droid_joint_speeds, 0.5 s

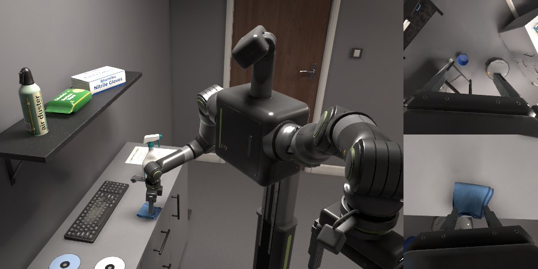R joints -21 30 103 22 -80 37, 263 -439 849, 2 -14 -99, -57 -82 10, 59. L joints -51 146 24 -17 103 139, 471 642 1478, 0 0 -100, 0 -100 0, 110. Torso joints 905. Camera 872 831 1920, -51 -73 -45, -82 57 2

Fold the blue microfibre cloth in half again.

[0.05, 0.15, -0.12, 0.39, 0.05, 0.45, 0.43, 0.00, 0.00, 0.00, 0.00, 0.00, 0.00, 0.00, 0.000]
